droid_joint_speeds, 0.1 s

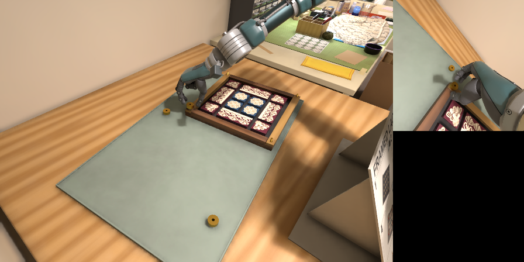R joints 94 48 -123 92 47 -37 73, 631 -227 65, 4 -1 -100, 100 1 4, 32, tips 16 23 125, 23 70 126, 6 70 126, -10 40 63, -21 39 56. Torso joints 666. Base. Camera 407 396 522, 23 -71 -66, -94 -34 3

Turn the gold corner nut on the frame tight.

[0.41, -0.10, -0.63, -0.13, 0.78, 0.77, -0.94, 0.66, 0.000, 0.000, 0.000, 0.000, 0.000, 0.000, 0.000, 0.000, 0.000, 0.000, 0.000, 0.000, -0.002, -0.001, 0.010, -0.016, 0.000, 0.000, 0.00]
